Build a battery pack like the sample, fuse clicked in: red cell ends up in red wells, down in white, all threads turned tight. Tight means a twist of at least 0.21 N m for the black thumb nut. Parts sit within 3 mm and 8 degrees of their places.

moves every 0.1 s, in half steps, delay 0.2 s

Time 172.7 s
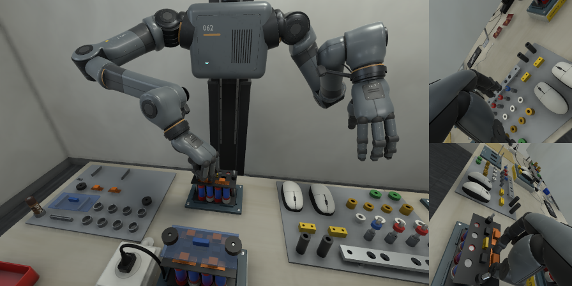C531 R490588351501600502587500450008t516529624i525561625m506545566r487542559e399523416 L586560351528596509523485596096t517513622i529394623m506393625r482393621e610560437

Rt500501500
hold
R500496500
R497478501i500501500
R487462502i500501500m500499503r500499502
R456472506m500499505r500499505
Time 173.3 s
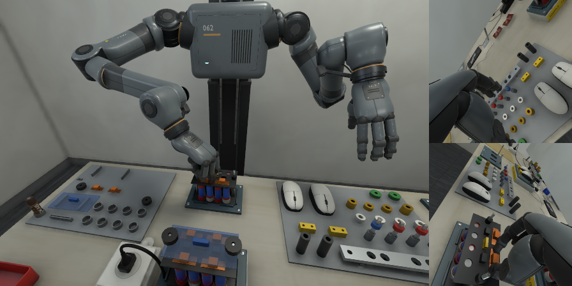C531 R489586351501600502587500451008t516530624i525563625m506545566r487542559e399522416 L586560351528596509523485596096t517513622i529394623m506393625r482393621e610560437

R426492511m500500506r500498506
R412510515m500500505r500499505
R409520515m500500504r500499503
R409524515r500500502
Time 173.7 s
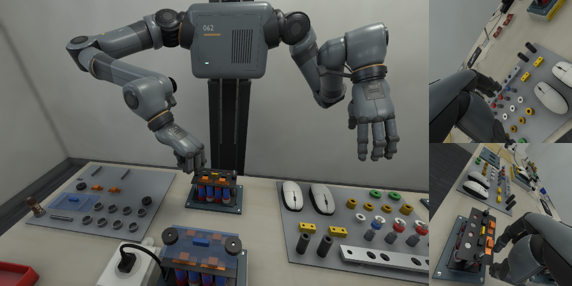C531 R476584353501600502587500450008t516530624i525564625m506544572r487540565e392516424 L586560351527596509523485596096t517513622i529394623m506393625r482393621e610560437

R410526514
R410526514m500500501
R407526514
R407526514
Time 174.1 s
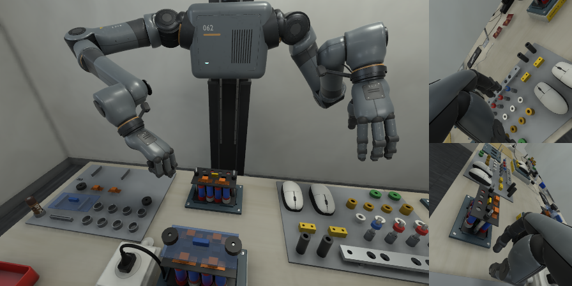C531 R456589356501600502587500450008t516530624i525564625m506544574r487540566e387510434 L586560351527596509523485596096t517513622i529394623m506393625r482393621e610560437

R409526515499500502500e490478532
R410524514e494480522
R412524515
R416524515
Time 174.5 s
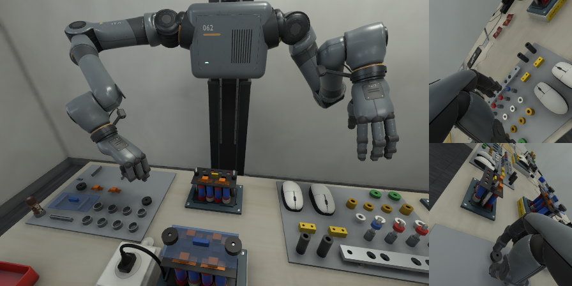C531 R435595358501600501587500450008t516530624i525564625m506544575r487540566e385506441 L586560351528596509523485596096t517513622i529394623m506393625r482393621e610560437

R425520513
R441516509
R458512507
R480506502
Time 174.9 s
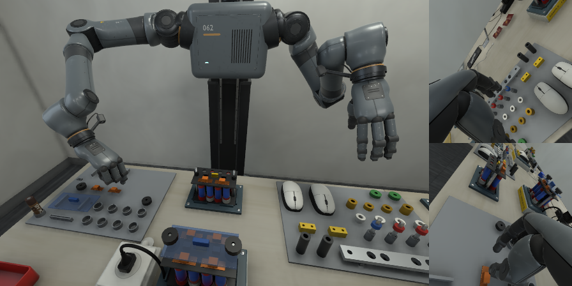C531 R419600361501600501587500450008t516530624i525564625m506544575r487540566e384506445 L586560351528596509523485596096t517513622i529394623m506393625r482393621e610560437

R495502501
hold
hold
R501514498
R499528497
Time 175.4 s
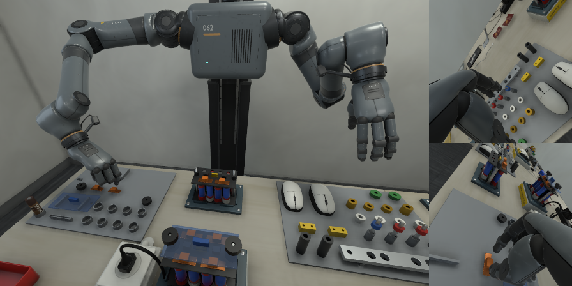C531 R416600361500600501587500450008t516530624i525564625m506544575r487540566e384506445 L586560351528596509523485596096t517513622i529394623m506393625r482393621e610560437

R500532500
R500526500
R500514500
hold
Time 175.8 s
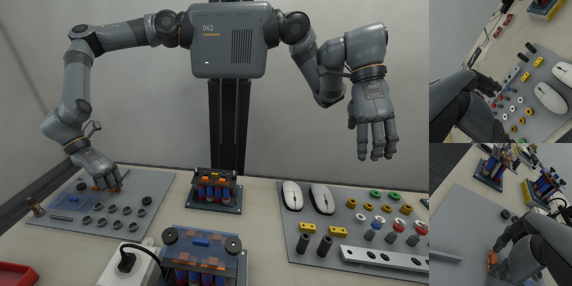C531 R416606361500600501587500450008t516530624i525564625m506544575r487540566e385510444 L586560351528596509523485596096t517513622i529394623m506393625r482393621e610560437

hold
hold
Rt501502500i500499500
Rt501506500i500495500
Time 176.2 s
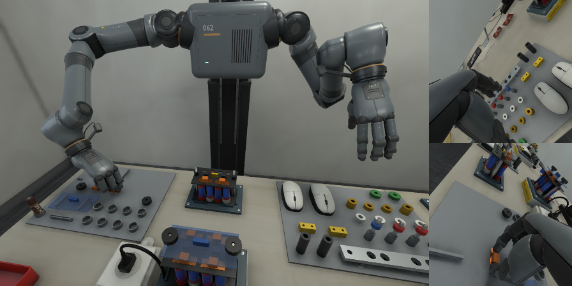C531 R416607361500600501587500450008t516529624i525563625m506544575r487540566e385510443 L586560351528596509523485596096t517513622i529394623m506393625r482393621e610560437

Rt500501500
R500502500i499494500
Rt501506498i500496498
Rt501509498i500495498m500500497r500500497
hold
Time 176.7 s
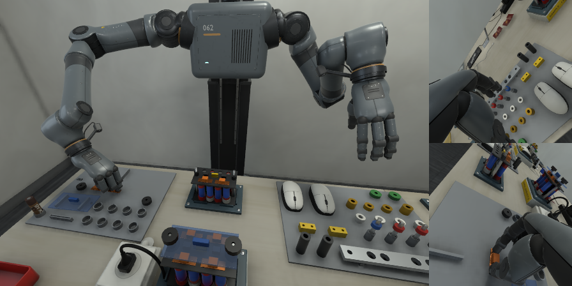C531 R417607361500600501587500450005t516530624i525560626m506544575r487540566e385510443 L586560351528596509523485596096t517513622i529394623m506393625r482393621e610560437

Ri500494498m500500497r500500497
Rm500500497r500500497
Rm500500497r500500497
hold
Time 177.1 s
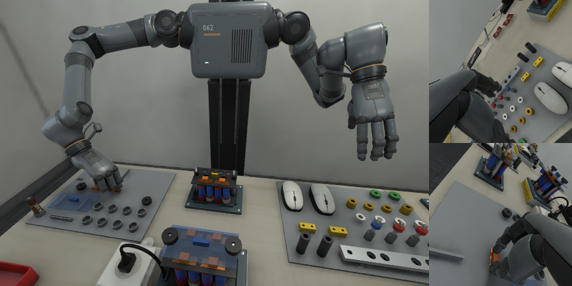C531 R416607361500600501587500450003t516533624i525560625m506544572r487540563e385510443 L586560351528596509523485596096t517513622i529394623m506393625r482393621e610560437

R500500500m500500497r500501498
R504484500
R512460500
R540442499
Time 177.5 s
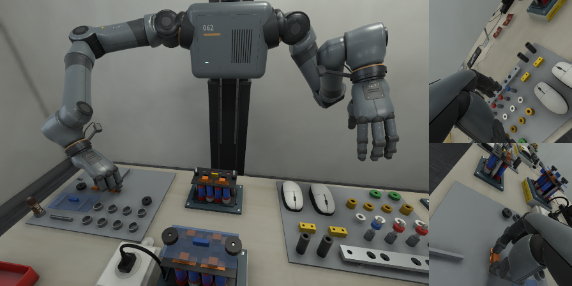C531 R417607361500600502587500450003t516533624i525560625m506544568r487541560e385510444 L586560351528596509523485596096t517513622i529394623m506393625r482393621e610560437

R575438496
R601444495498498499500
R617454496m500500499r500501499e502486480
R624458495e506502471
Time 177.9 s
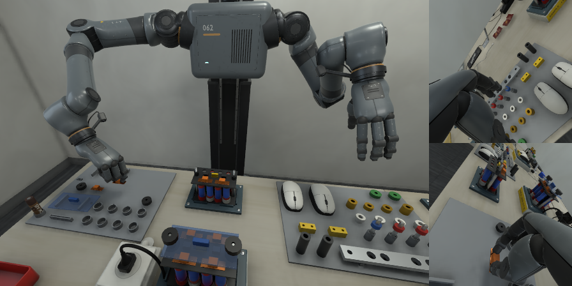C531 R428594361500600501587500450003t516533624i525560625m506544567r487541560e384504444 L586560351528596509523485596096t517513622i529394623m506393625r482393621e610560437

R627458495500500500500e508512463
R627460495e511526458
R627460495e517534449
R624460495
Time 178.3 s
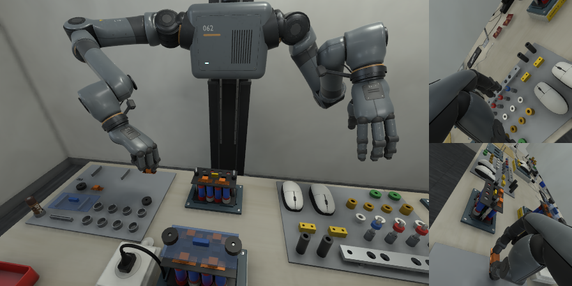C531 R455585360500600501587500451003t516533624i525560625m506544566r487542559e386506437 L586560351528596509523485596096t517513622i529394623m506393625r482393621e610559437

R624460495500498500500
R624464495
R624470495
R603500496
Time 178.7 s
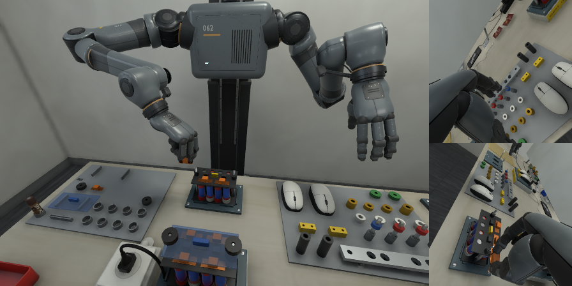C531 R483576359500600501588501452003t516533624i525560625m506544566r487542559e393515422 L586560351528596509523485596096t517513622i529394623m506393625r482393621e610560437

R572536497
R539554498
R513554501
R499538502
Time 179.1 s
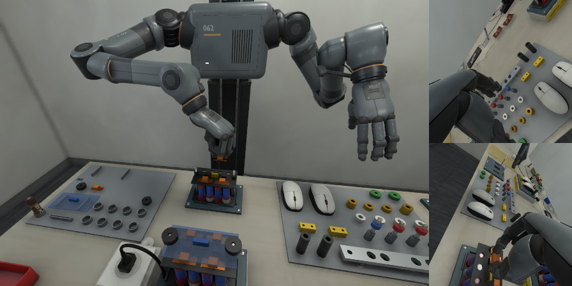C531 R503579359500600501588501452003t516533624i525560625m506544566r487542559e403525412 L586560351528596509523485596096t517513622i529394623m506393625r482393621e610560437

hold
hold
hold
R500502500
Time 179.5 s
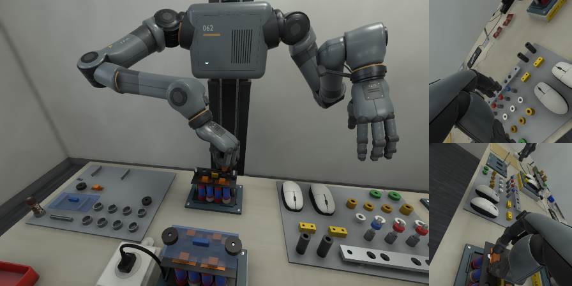C531 R503585359500600501588500452003t516533624i525560625m506544566r487542559e404528413 L586560351528596509523485596096t517513622i529394623m506393625r482393621e610560437

R499504502501502498500
R499508502
R498510499501502498500
R500510500
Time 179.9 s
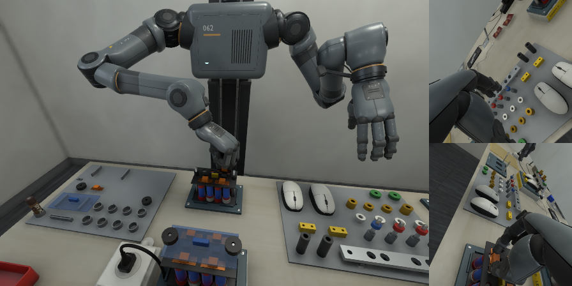C531 R503586359501600501587500451003t516533624i525560625m506544566r487542559e404528413 L586560351528596509523485596096t517513622i529394623m506393625r482393621e610560437

R500510500
R500508500
hold
R499502502
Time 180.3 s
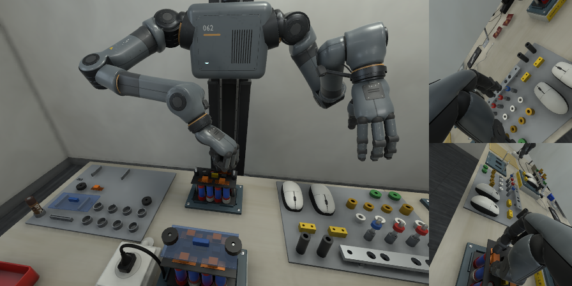C531 R503588359501600502587500451003t516533624i525560625m506544566r487542559e404529414 L586560351528596509523485596096t517513622i529394623m506393625r482393621e610560437

hold
Rt502506499i499495499
Rt501503499i500498499
Rt500499500i500499500
R500500500i500501500
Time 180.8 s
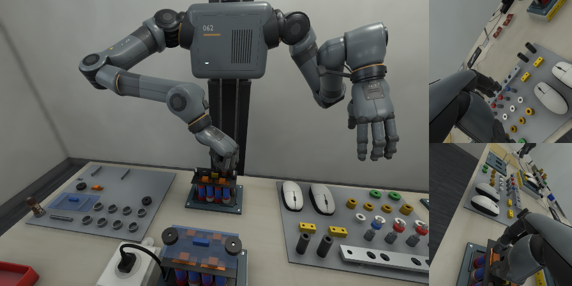C531 R503588359501600502587500451003t516533624i525560625m506544566r487542559e404529414 L586560351528596509523485596096t517513622i529394623m506393625r482393621e610560437

Rt500498500i500501500
Rt500498500i500502500
Rt500498500
Rt500498500i500502500
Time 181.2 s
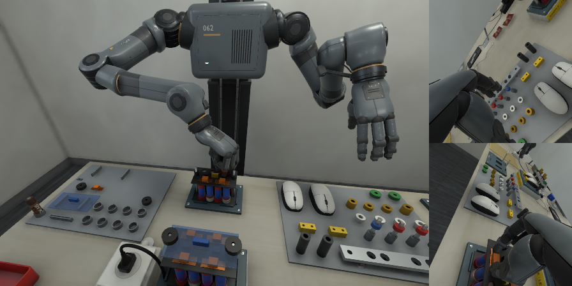C531 R503588359501600502587500451006t516531624i525562625m506544566r487542559e404529414 L586560351528596509523485596096t517513622i529394623m506393625r482393621e610560437

hold
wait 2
R500484500
R500460500e494472491
R478446501m500500503r500499503e477456503
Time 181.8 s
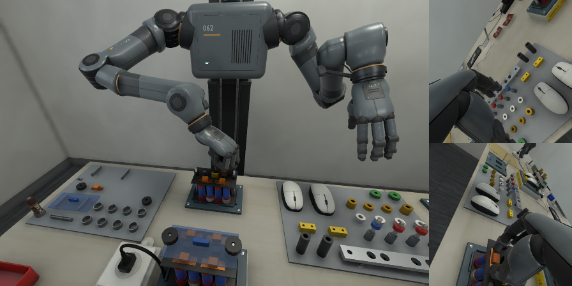C531 R503587359501600502587500451008t516529624i525563625m506544566r487542559e404529414 L586560351528596509523485596096t517513622i529394623m506393625r482393621e610560437

R447448503t501500500m500500506r500499505e462450524
R418468504m500500506r500499505
R403496507m500500505r500499505
R395516507502500501500m500500503
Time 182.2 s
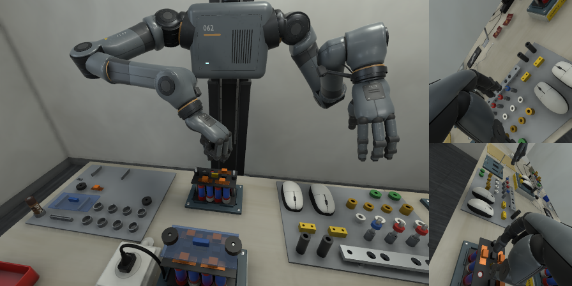C531 R493577359501600501587500451008t516529624i525563625m506544571r487541563e396519419 L586560351527596509523485596096t517513622i529394623m506393625r482393621e610560437

R396522505
R397524504m500500501
R396524505
R397524508
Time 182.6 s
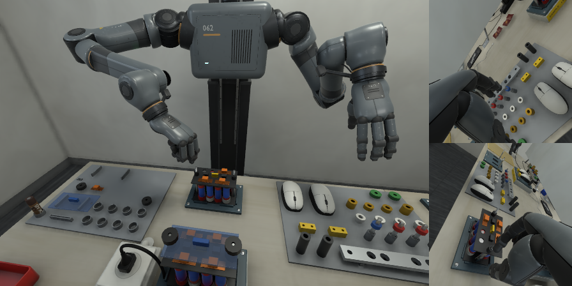C531 R470581360501600502587500451008t517529624i525563625m506544574r487540566e388510432 L586560351527596509523485596096t517513622i529394623m506393625r482393621e610560437

R395524507
R396524505
R396524505
R398522506499498502500
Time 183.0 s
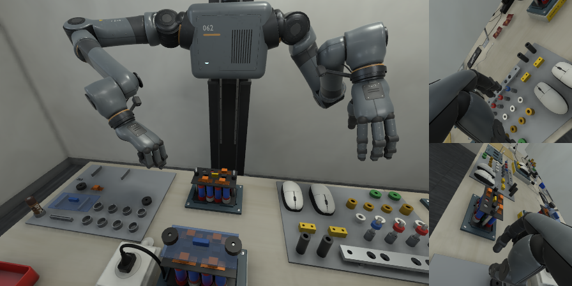C531 R447587361501600502587500451008t517529624i525563625m506544575r487540566e385503442 L586560351527596509523485596096t517513622i529394623m506393625r482393621e610560437

R398522506
R396524505e498494511
R398524506e498500508
R401524506e500506504
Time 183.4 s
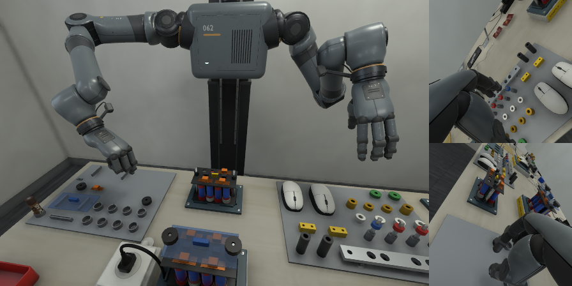C531 R424592362501600501587500451008t517529624i525563625m506544575r487540566e384501446 L586560351527596509523485596096t517513622i529394623m506393625r482393621e610560437

R407524507
R425526504
R449530504
R473522502
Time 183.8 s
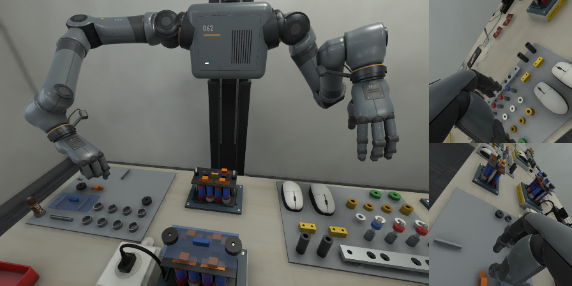C531 R405597363501600501587500451008t517529624i525563625m506544575r487540566e384503447 L586560351528596509523485596096t517513622i529394623m506393625r482393621e610560437

R490510501
hold
hold
R502502501
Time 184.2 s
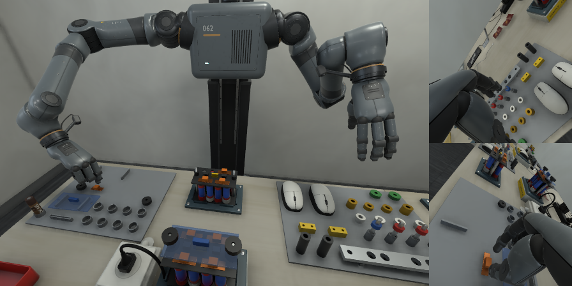C531 R401601363500600501587500451008t517529624i525563625m506544575r487540566e384505446 L586560351528596509523485596096t517513622i529394623m506393625r482393621e610560437

R500514500
R500526500500502500500
R502530501
R502526501
hold
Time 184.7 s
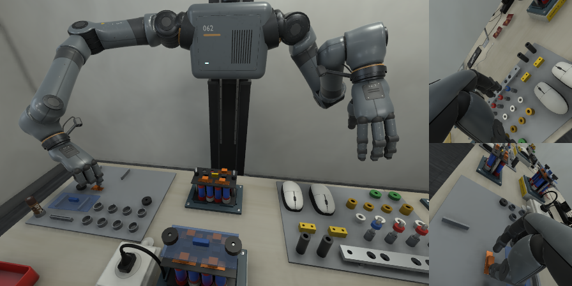C531 R401604364500600501587500451008t517529624i525563625m506544575r487540566e384508445 L586560351528596509523485596096t517513622i529394623m506393625r482393621e610560437

R501502498
hold
hold
R500500500t500503500i500497500
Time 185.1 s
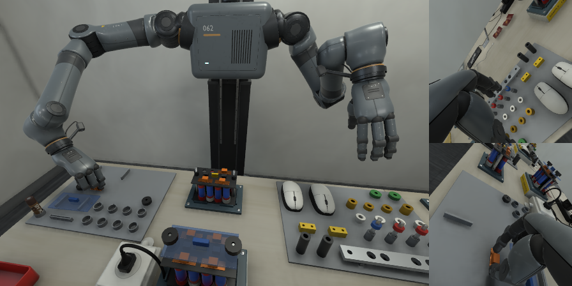C531 R401607364500600501587500450008t517529624i525563625m506544575r487540566e384509445 L586560351528596509523485596096t517513622i529394623m506393625r482393621e610560437

Rt500505500i499495500
Rt500501500
Rt501502499i500498499
Rt501506498i500495498m500500499r500500499
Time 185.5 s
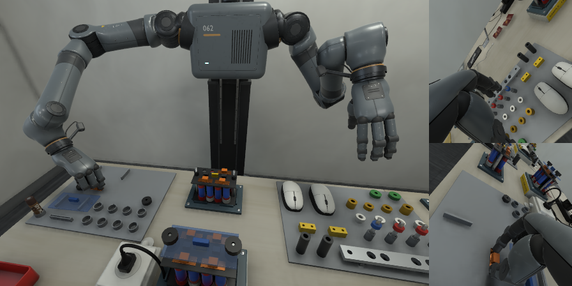C531 R401607364500600501587500450006t516530624i525561625m506544575r487540566e384509445 L586560351528596509523485596096t517513622i529394623m506393625r482393621e610560437

Rt501507498i500495498m500500497r500500497
hold
Rm500500497r500500497
Rm500500497r500500497
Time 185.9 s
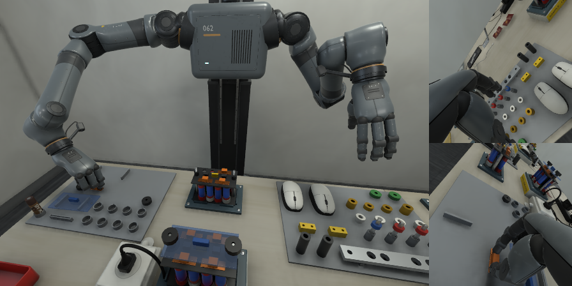C531 R401607364500600501587500450004t517532623i525559624m506544573r487540564e384509445 L586560351528596509523485596096t517513622i529394623m506393625r482393621e610560437

Rm500500497
R500500500m500500497r500500497
R503498499
R516482500m500500497r500501498
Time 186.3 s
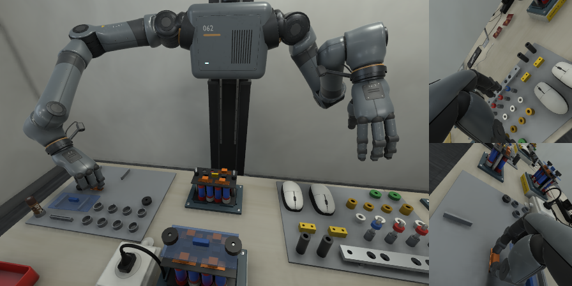C531 R401607364500600501587500450004t516532623i525559624m506544569r487540561e384509445 L586560351528596509523485596096t517513622i529394623m506393625r482393621e610560437

R534466497
R563462496
R586464496
R597466498e498472496
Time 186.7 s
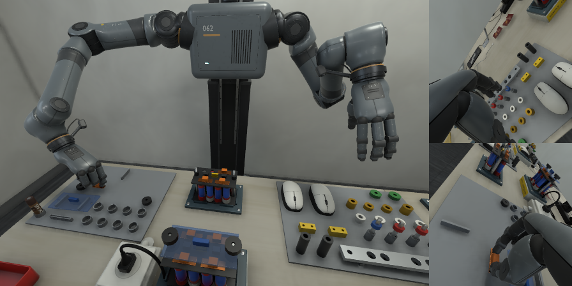C531 R406602363500600501587500450004t516532623i525559624m506544566r487541559e384505446 L586560351528596509523485596096t517513622i529394623m506393625r482393621e610560437

R600466497
R601466495500502500500
R601466495
R600466497
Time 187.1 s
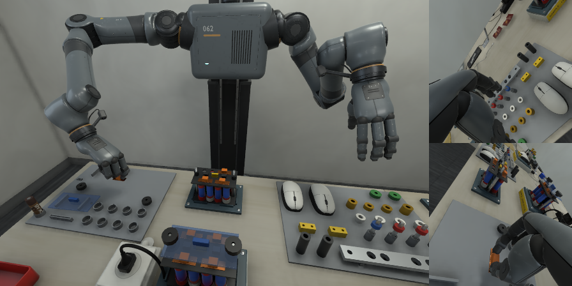C531 R428595363500600501587501450004t516532623i525559624m506544566r487541559e384501445 L586560351528596509523485596096t517513622i529394623m506393625r482393621e610560437

R600464497
R601466495
R601466495
R599466494
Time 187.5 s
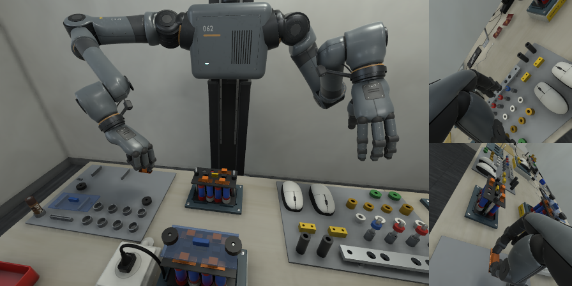C531 R450587362500600501587501450004t516532623i525559624m506544566r487541559e385503440 L586560351528596509523485596096t517513622i529394623m506393625r482393621e610560437

R598466496499502497500
R600468497
R600474497500502500500e528536442
R592496495e533542441
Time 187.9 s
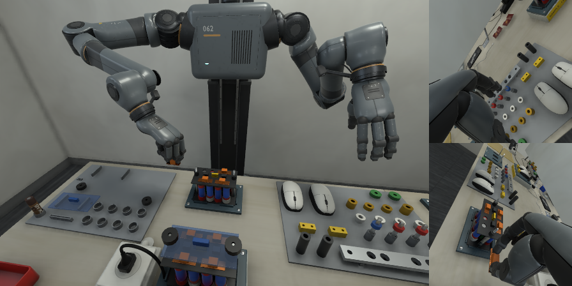C531 R472579361501600501586500449004t516532623i525559624m506544566r487541559e388510430 L586560351528596509523485596096t517513622i529394623m506393625r482393621e610560437

R576522497e532548454
R545540499
R513544501
R501530503
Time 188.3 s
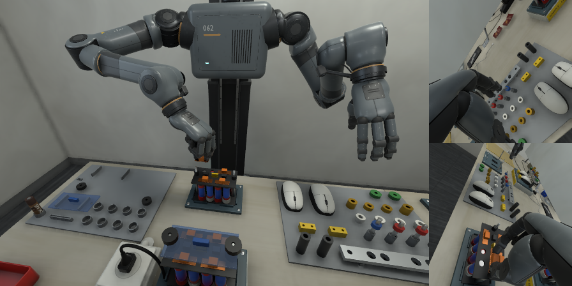C531 R491580361500600502586501449004t516532623i525559624m506544566r487541559e395520420 L586560351528596509523485596096t517513622i529394623m506393625r482393621e610560437

R499510502
hold
hold
hold
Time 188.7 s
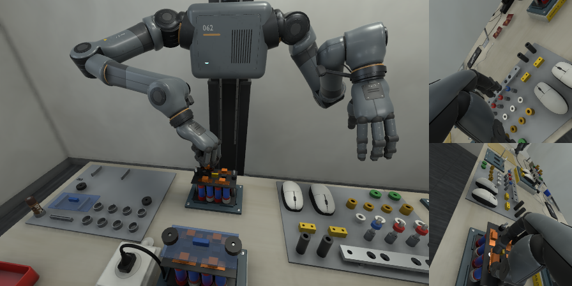C531 R491585361500600501586500449004t516532623i525559624m506544566r487541559e396522421 L586560351528596509523485596096t517513622i529394623m506393625r482393621e610560437

hold
R500504500
R503508499501498498500
R503510499
R501510498
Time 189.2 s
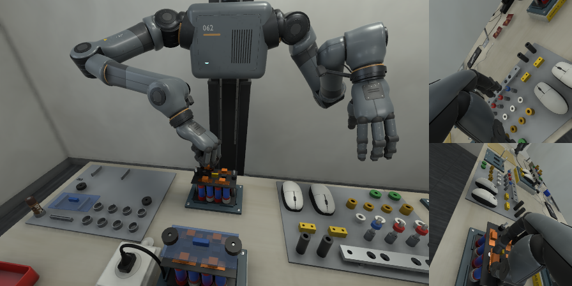C531 R491586361501600502586500449004t516532623i525559624m506544566r487541559e396522421 L586560351528596509523485596096t517513622i529394623m506393625r482393621e610560437

R500512500
hold
hold
R500500500
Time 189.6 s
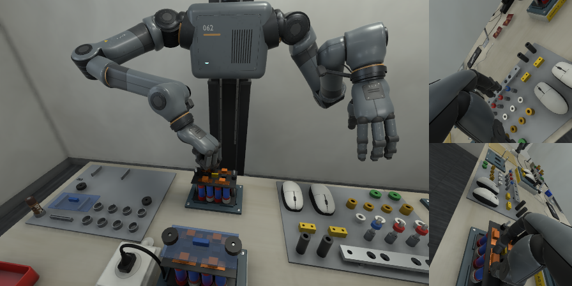C531 R492588361501600502587500450003t516532623i525559624m506544566r487541559e396523421 L586560351528596509523485596096t517513622i529394623m506393625r482393621e610560437

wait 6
Rt501504500i500496499
Rt500501500i500498500
Rt500499500i500501500
Rt500499500i500501500
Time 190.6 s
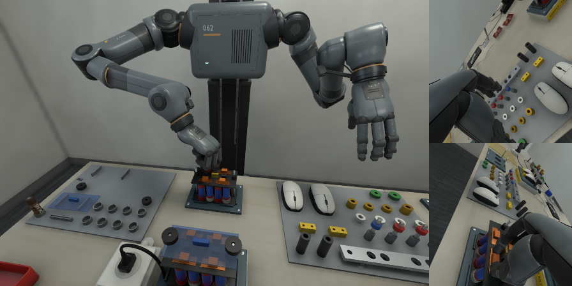C531 R492588361501600502586500450004t516532623i525560625m506544566r487541559e396523421 L586560351528596509523485596096t517513622i529394623m506393625r482393621e610560437

Rt500498500i500502500
Rt500497500i500503500
Rt500494500i500506500m500500501r500500501
Rt501492500i501508500m500500505r500499504
Rt501494500m500500506r500499505
